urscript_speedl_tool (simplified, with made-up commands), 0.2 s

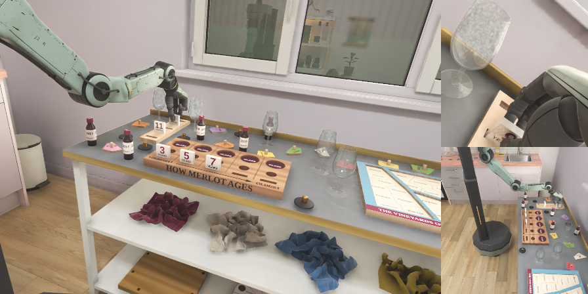R -187 381 1268, 1 100 5, 33 -5 94, 15, tips 19 39 148, 30 74 150, 8 71 150, -13 49 80. Base. Camera 436, 3 38 93, 100 -8 0

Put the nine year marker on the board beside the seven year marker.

speedl(in_tool([0.000, 0.001, 0.004, 0.00, 0.00, 0.00]), a=5)
rq_move(238)
set_thumb([0.001, 0.014, 0.000])
set_index([0.000, -0.013, 0.000])
set_middle([0.000, -0.016, 0.000])
set_ring([0.000, 0.000, 0.000])
set_base([0.000, 0.000, 0.00])
